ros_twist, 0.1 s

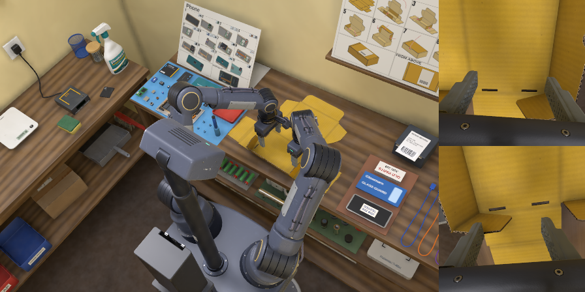R 474 -38 79, -2 1 -100, 99 -14 -2, 68. L 494 115 78, 1 0 -100, -99 16 -1, 80. Base. Camera -317 -519 1511, 38 44 -81, 60 -79 -15

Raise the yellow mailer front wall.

right_twist: {linear: {x: 0.000, y: 0.000, z: 0.000}, angular: {x: 0.00, y: 0.00, z: 0.00}}
right_gripper: {position: 0.069}
left_twist: {linear: {x: -0.140, y: -0.047, z: 0.063}, angular: {x: 0.00, y: 0.00, z: 0.00}}
left_gripper: {position: 0.052}
cmd_vel: {linear: {x: 0.000, y: 0.000}, angular: {z: 0.00}}
